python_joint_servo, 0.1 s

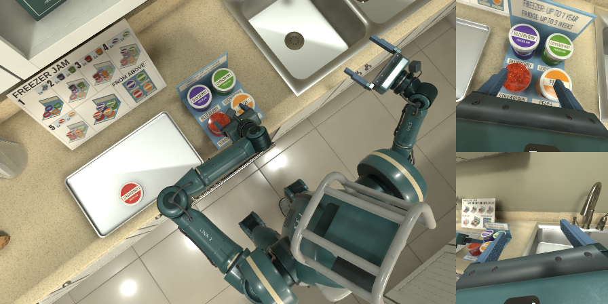R joints -7 27 57 139 -100 70 -26, 376 -396 294, 97 25 -7, 26 -95 16, 110. L joints 83 16 -93 108 -140 90 93, 498 -7 113, 67 0 -74, 0 -100 0, 94. Torso joints 448. Base. Camera 258 185 1239, 13 -10 -99, -60 -80 0
right.servo_j([-0.118, 0.475, 0.999, 2.421, -1.745, 1.215, -0.445])
right.gripper.move(0.110)
left.servo_j([1.448, 0.273, -1.619, 1.880, -2.440, 1.568, 1.629])
left.gripper.move(0.094)
torso.move(0.448)
base.move(0.000, 0.000, 0.000)

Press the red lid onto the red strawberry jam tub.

right.servo_j([-0.119, 0.472, 0.998, 2.421, -1.747, 1.214, -0.447])
left.servo_j([1.452, 0.446, -1.644, 2.008, -2.453, 1.523, 1.615])
